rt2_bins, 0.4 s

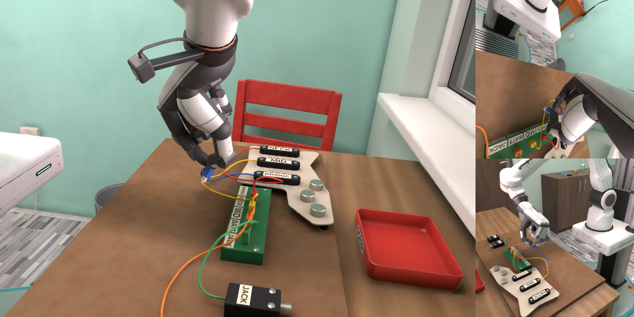R 536 30 853, 35 14 -93, -72 67 -17, 0, tips 25 52 155, 26 79 157, 9 63 89, -14 61 79, -32 59 72. Base. Camera 645 -515 1106, -12 91 -40, 99 15 6

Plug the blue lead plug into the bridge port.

0 145 137 133 158 102 86 255 128 128 128 128 128 128 128 128 127 128 128 128 128 128 128 128 128 128
